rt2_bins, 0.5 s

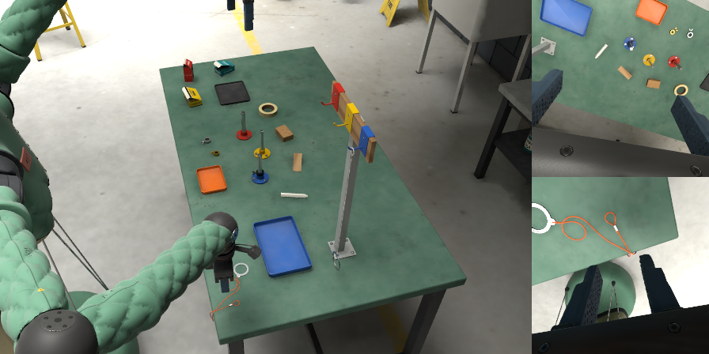R 549 -471 131, -1 0 -100, -27 -96 0, 39. L 765 -94 667, 0 0 -100, 0 100 0, 110. Camera 338 -1239 1274, 29 66 -69, 92 -40 -1

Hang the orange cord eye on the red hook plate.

0 135 129 94 128 128 172 171 128 128 128 128 128 128 0
